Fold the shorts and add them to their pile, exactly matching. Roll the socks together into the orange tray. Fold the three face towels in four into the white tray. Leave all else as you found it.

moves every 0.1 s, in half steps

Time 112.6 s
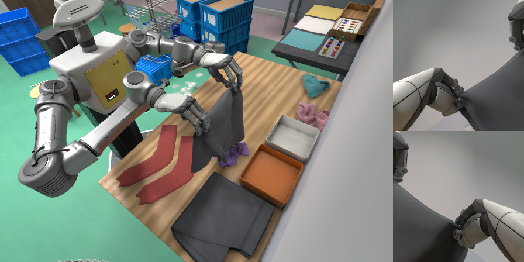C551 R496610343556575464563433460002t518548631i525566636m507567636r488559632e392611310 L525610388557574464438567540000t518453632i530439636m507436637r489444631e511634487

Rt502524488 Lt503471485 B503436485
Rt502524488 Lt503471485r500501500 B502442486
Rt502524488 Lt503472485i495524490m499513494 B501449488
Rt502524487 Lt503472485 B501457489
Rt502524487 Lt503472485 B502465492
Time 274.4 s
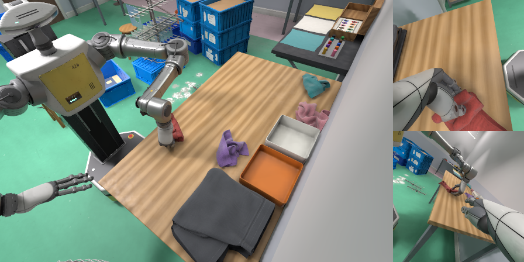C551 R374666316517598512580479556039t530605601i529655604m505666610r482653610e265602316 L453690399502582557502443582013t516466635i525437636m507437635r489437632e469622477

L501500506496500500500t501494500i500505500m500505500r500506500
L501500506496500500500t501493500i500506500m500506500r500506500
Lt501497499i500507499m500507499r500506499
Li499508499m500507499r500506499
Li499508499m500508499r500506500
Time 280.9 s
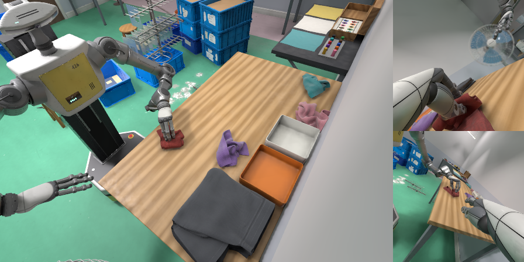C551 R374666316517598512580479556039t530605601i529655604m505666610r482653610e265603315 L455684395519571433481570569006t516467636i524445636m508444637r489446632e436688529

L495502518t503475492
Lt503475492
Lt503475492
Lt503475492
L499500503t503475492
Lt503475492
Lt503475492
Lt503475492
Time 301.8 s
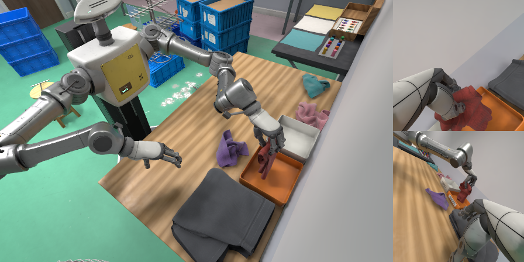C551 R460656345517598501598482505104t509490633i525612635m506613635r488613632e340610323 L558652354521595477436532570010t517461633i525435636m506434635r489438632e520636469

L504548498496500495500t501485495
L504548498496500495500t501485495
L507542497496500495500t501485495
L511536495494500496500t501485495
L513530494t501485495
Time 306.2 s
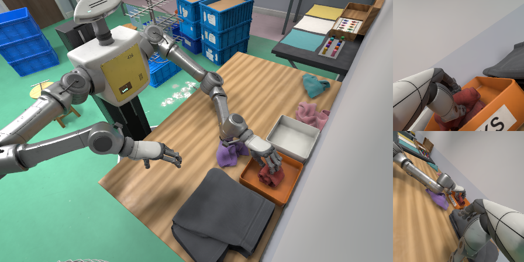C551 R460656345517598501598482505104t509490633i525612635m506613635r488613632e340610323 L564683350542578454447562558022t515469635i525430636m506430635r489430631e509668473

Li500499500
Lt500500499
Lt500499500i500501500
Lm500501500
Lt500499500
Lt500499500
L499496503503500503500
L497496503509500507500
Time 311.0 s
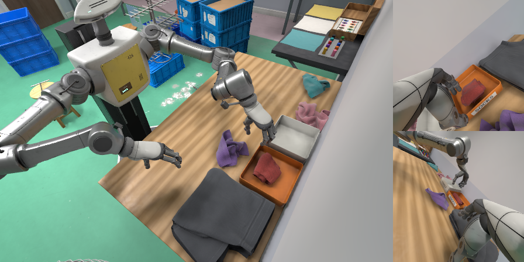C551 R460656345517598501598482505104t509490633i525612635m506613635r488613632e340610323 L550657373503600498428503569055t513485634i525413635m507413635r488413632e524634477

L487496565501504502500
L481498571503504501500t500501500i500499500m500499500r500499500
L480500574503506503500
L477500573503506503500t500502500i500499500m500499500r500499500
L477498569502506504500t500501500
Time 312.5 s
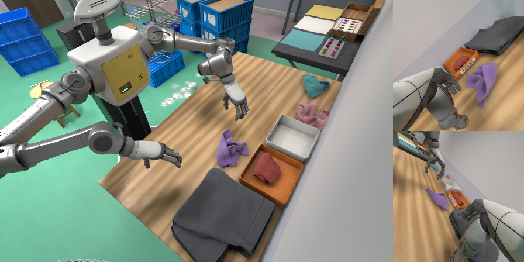C551 R460656345517598501598483505104t509490633i525612635m506613635r488613632e340610323 L531665413497600504438495578060t512487634i525411635m507411635r488410632e528642515

hold
hold
L499502498500492500500r500501500
L497508497499484498500t500499500i500501500r500502500
L495512493499478498500m500501500
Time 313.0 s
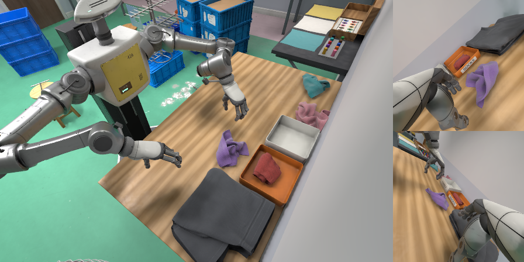C551 R460656345517598501598483505104t509490633i525612635m506613635r488613632e340610323 L531666413497600504433495574060t512487634i525411635m507411635r488411632e528643514

L492514492499474498500t500498500i500502500m500502500
L493518490499468498500t500496500m500501500
L493520488499464498500t500491500i499505500m500502500r500502500
L493520488499464498500t500499500i500501500m500501500
L491522489498464496500t500496500i500504500m500503500e493516459
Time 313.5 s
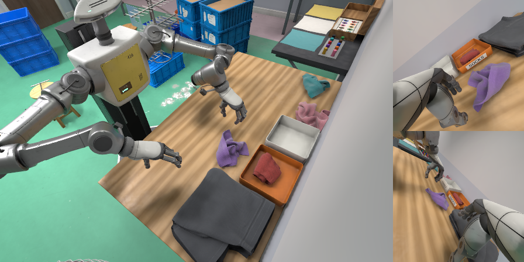C551 R460656345517598501598483505104t509490633i525612635m506613635r488613632e340610323 L529671410497600502415497553050t513481634i525415635m506413635r488413632e527647505

L491524489498464496500t500503500i500499500m500502500e497502462
L492526491499464498500t500501500i500501500r500502500e500490465
L494524492499468498500i500499500m500501500e501482467
L495524493499472498500t500499500i500501500m500501500e501482473
L496526495499476498500t500496500i500502500m500501500e499490478
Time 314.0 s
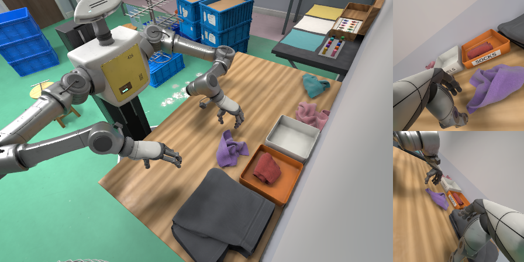C551 R460656345517598501598482505104t509490633i525612635m506613635r488613632e340610323 L528677407499600501403499525051t513483634i525416635m506415635r488415632e527645497

L497526499499480498500t500499500i500501500r500501500e499494483
L498528501499486498500e502488488
L501530502499490498500e503482492
L501534502499492498500t500501500e503486497
L501534502499494498500e500496496
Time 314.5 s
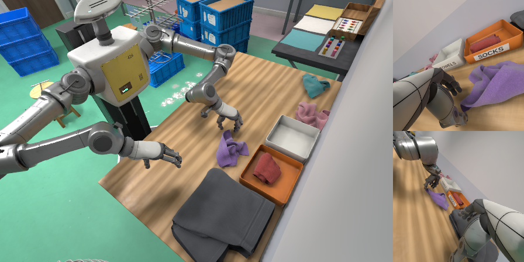C551 R460656345517598501598482505104t509490633i525612635m506613635r488613632e340610323 L528685406501600500401501513049t513481634i525417635m506416635r488416632e527642495

L499530503499496498500e497510497
L499522503499496498500
L499512503
hold
hold
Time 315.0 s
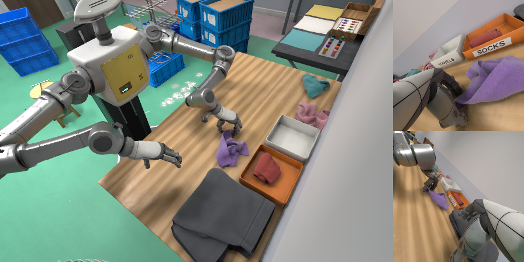C551 R460656345517598501598482505104t509490633i525612635m506613635r488613632e340610323 L528691406502600500400502509049t513482634i525417635m506416635r488416632e526644494

hold
Lt500499500r500502500
Lt500494500i500503500m500502500
Lt500499500i500501500
L502500504t500497500i500502500
Lt500492499i500505500m500503500r500503500
L501498502t500499500i500502500m500503500
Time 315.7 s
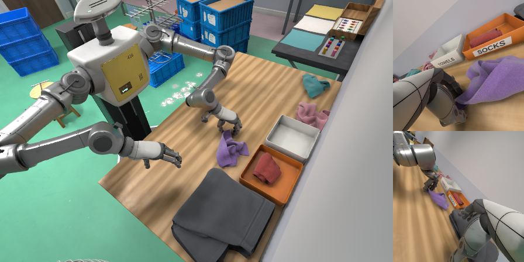C551 R460656345517598501598482505104t509490633i525612635m506613635r488613632e340610323 L528691406502600500400502509038t514475634i525421635m506419635r488419632e526644494

Lt500496500i500502500
Lt499503500i500499500
Lt500500501i500501500m500502500r500502500
Lt500498500m500501500
Lt501492498i500504499m500502499r500504500
Lt500498500i500502500m500503500
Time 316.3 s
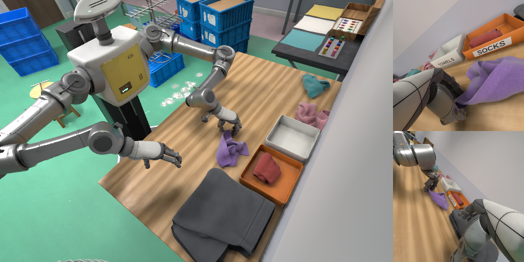C551 R460656345517598501598482505104t509490633i525612635m506613635r488613632e340610323 L528691406502600500400502509034t515473634i525423635m506422635r488423632e526644494

Lt500499500i500500501m500501500
Lt500494499i500502500m500501500
Lt500499500i500502500m500502500r500502500
L502498504t500501500i500501500m501500500
Lt500498500i500503500m500501500
Lt500501500i500501500m500501500
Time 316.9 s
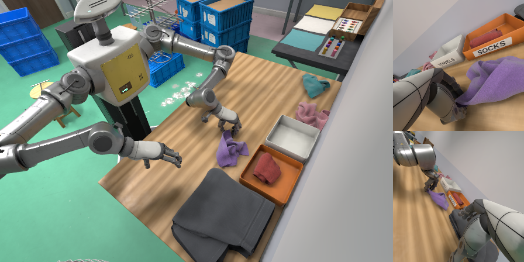C551 R460656345517598501598482505104t509490633i525612635m506613635r488613632e340610323 L528691406502600500400502509027t515469634i525427635m507425635r488426632e527644494

Lt499500500i500501500m500501500
Lt500494499i500504499m500503500
Lt500500501i500503500r500502500
Lt500501500i500501500m499500500r500504500
Lt500497500i500503500m500502500r500506500
Lt501488497i499507498m500504499
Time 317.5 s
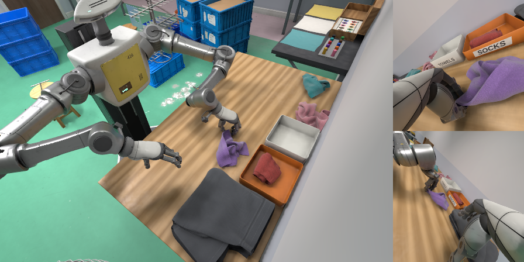C551 R460656345517598501598482505104t509490633i525612635m506613635r488613632e340610323 L528691406502600500400502509023t516468634i525430635m506427635r488430632e526644494

Lt501484496i499509498m500505499
L501500502t501487496i499507498m500505499r500502500
Lt500493498i500504499r500503500
Lt499495498i500504499m500503499
Lt499495498r500503500
Lt499494498i499505499m500502500
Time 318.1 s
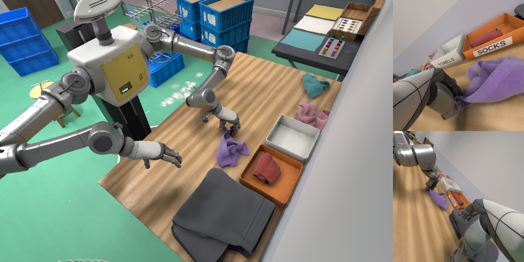C551 R460656345517598501598482505104t509490633i525612635m506613635r488613632e340610323 L528691406502600500400502509002t518455631i524437633m506435633r489435632e526644494

L501498502t499494498
Lt500494498
Lt500493498i500506499m500502500r500501500
Lt500493498r500502500
Lt500492497
Lt500492498i499507498m500502500r500502500
Lt500492497
Lt500491497i499508497r500502500
Lt500491497m500502499
Lt500491497
Lt500491497
Lt500491497
Lt500491496i498509497
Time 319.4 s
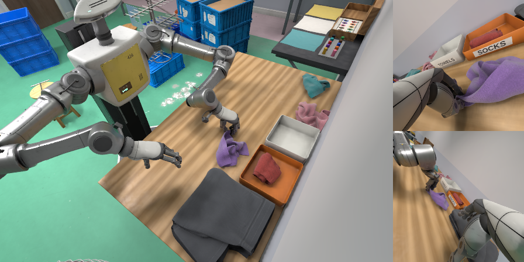C551 R460656345517598501598482505104t509490633i525612635m506613635r488613632e340610323 L529691406502600500400502509000t518454632i525437635m506439634r489441632e526644494

Rt500503500i500499500m500498500r500499500 L499496503t500491496r500501500
R502498504504502500500t500504501m500499500r500497500 L499488503500502500500t500491497
R504500505509504500500t500508502i500497501m500498500r500494500 L498478501499504498500t500491497
R507500506512506502500t500503500i500501499m500497500r500499500 L497470499499506498500t500491497
R509500505514506503500t501503500i500499499m500495500r500497500 L497464499499506498500t500491497m500502500
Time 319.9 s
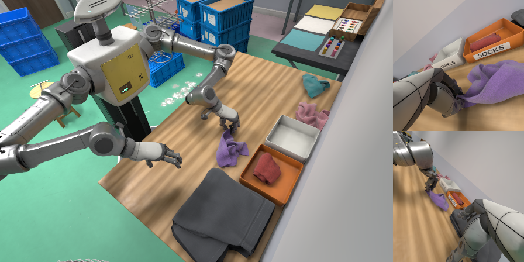C551 R461656346517598507599483501095t510497634i525606637m506609635r488609632e341611322 L528687406503600500401503512000t518454632i525437635m506439634r489442632e527642494

R509502505519508503500i500495499m500495500r500496500 L497458499499508498500t500491497
R509502505520508502500t500503499i500496498m500495500r500495500 L497454499499508498500t500491497i498510497e507466495
R509502507520508502500i500497498m500495500r500496500 L495450498501508497500t500490496m500502499r500501500e510452498
R511502506522508501500t501503500i501501499m500495500r500496500 L495448498500508496500t500490496i498511497m500503499e510440498
R511502506522510501500t501505500i501497500m500495500r500496500 L497448497498510496500t500489496e507450501
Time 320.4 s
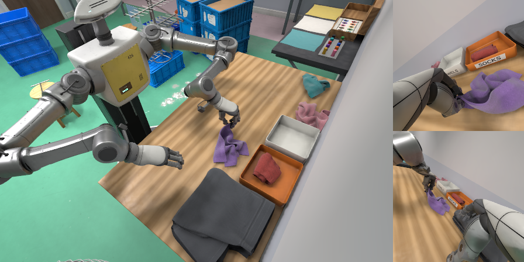C551 R464657347516595525599486491084t510501634i525601635m506601635r489602632e343613322 L527675404506600499402506520000t518454632i525438636m506440634r489443632e529632494

R511504506524510500500i500498500m500499500r500495500 L496446495498510496500t500489496e504462500
R512504508526510500500t500509500i500494500m500499500 L498442494498510496500t501488496i499511496m500503499r500501500e503466497
R514504507530512498500t500502500i500498500m500497500r500499500 L496438491499512494500t501488496e502464495
R514504507530512498500t500503500m500498500r500498500 L495434489497512493500t501488496e501462493
R514506507532512497500t500507500i500496500m500496500r500497500 L496432491497512493500t501488496r500501500
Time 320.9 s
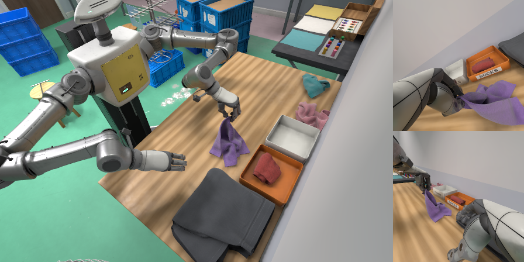C551 R468659349520586546597490478073t512508634i525596635m506598635r489597632e344616321 L527659401511599497405511529000t518454633i526438636m507440635r489444632e530622494

R513506510531512495500t500499500i500498500r500498500 L499432492497512493500t501488496i498512496
R515506509531514495500t500502500i500498500m500498500r500498500 L499432494497512493500t501488495m500504498
R515506509528512494500t500497500m500498500 L498434496497512493500t501488495
R514506512526512495500t500499500 L497434499498512494500t501488495r500501500
R514506513524512494500m500498500r500499500 L498434501498512494500t501488495
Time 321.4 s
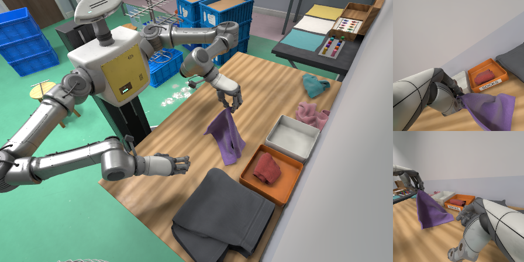C551 R472660352529571565594493465069t512509634i525594635m506594635r489595632e345622321 L527642399516598493410517539000t518454633i526438636m507440635r489445632e530613494

R516506513523512492500i500499500 L497432503496512495500t501488495e498460512
R519506514525512492500r500499500 L496432506497512497500t501488495
R520506515525514492500t500501500i500499500m500499500r500499500 L494428507498512496500t501488495
R519508518523514492500 L492428508498512494500t501488495
R519508520522514490500i500499500r500499500 L492428508496510495500t501488496
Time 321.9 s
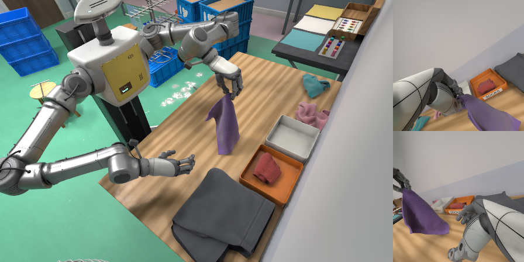C551 R477661356541554574588496454068t512509634i525593635m506593635r489594632e345631321 L526624400519598489415522548000t518454633i526438636m507440635r489445632e529603498

R521506519522514490500 L493432509497510497500t501488496
R521506517520514491500t500501500i500499500m500499500r500499500 L493434509498510496500t501488496
R518506516518512492500 L492440508498510496500t501488495
R515504515517510493500t500501500i500499500m500499500r500499500 L492448508498508496500t501488495m499505498
R513502514513508494500 L494458507497506499500t501488495
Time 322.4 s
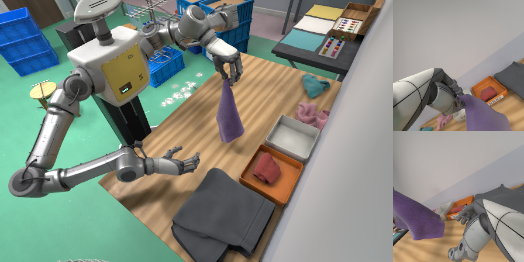C551 R483662359552538577583499444066t512510634i525591635m506592635r489592632e347651325 L524609401521597486420525554000t518453633i526438636m506440635r489445632e528596500

R509502511509506496500 L496466506497506499500t501488495e497484508
R505500507506504498500 L498480505t501488495e498490505
R502500504 Lt501488495e498494501
Lt501487495
Lt501487495
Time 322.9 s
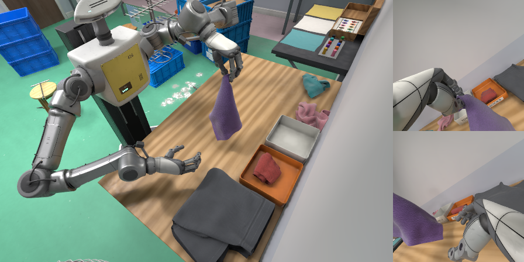C551 R484663360554534577582500442065t512510634i525591635m506592635r489592632e348658328 L524606402521597485421526556000t518454633i526438636m506441635r489445632e528593501

Lt501487495
Lt501487495
R500496504 Lt501487495
Lt501487495
Lt501487495
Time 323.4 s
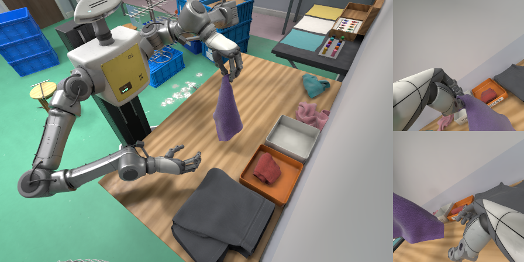C551 R484663360554534577582500442065t512510634i525591635m506592635r489592632e348658328 L524606402521597485421526556000t518454633i526438636m506441635r489445632e528593501

Lt501487495
Lt501487495
Lt501487495
Lt501487495
Lt501487495
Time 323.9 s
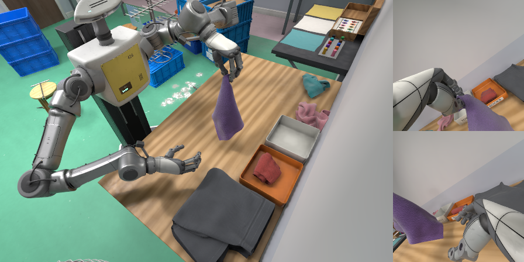C551 R484663360554534577582500442065t512510634i525591635m506592635r489592632e348658328 L524606402521597485421526556000t518454633i526438636m506441635r489445632e528593501

Lt501487495
Lt501487495
Lt501487495
Lt501487495
Lt501487495
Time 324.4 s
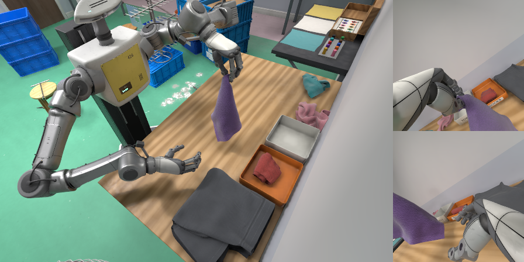C551 R484663360554534577582500442065t512510634i525591635m506592635r489592632e348658328 L524606402521597485421526556000t518454633i526438636m506441635r489445632e528593501

Lt501487495
Lt501487495
Lt501487495
Lt501487495
Lt501487495
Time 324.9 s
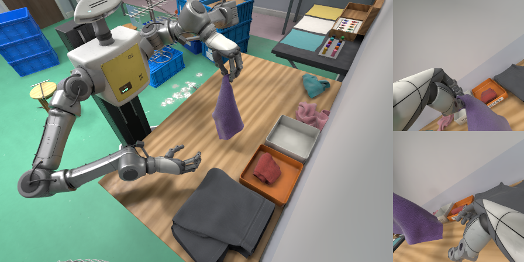C551 R484663360554534577582500442065t512510634i525591635m506592635r489592632e348658328 L524606402521597485421526556000t518454633i526438636m506441635r489445632e528593501

Lt501487495
Lt501487495
Lt501487495
Lt501487495
Lt501487495
